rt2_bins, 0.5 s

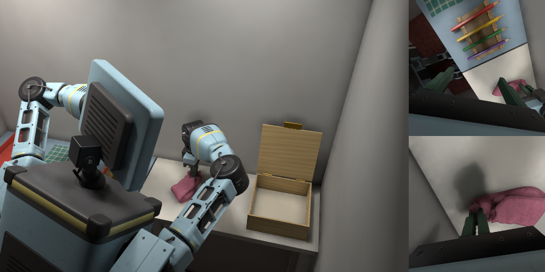R 572 -30 15, -4 -1 -100, -97 -23 4, 6. L 372 129 163, 0 0 -100, 93 -37 0, 100. Base. Camera -280 -633 1072, 64 42 -64, 54 -84 -1

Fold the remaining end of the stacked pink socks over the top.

0 115 125 152 133 107 130 255 128 128 128 128 128 128 23 128 128 128
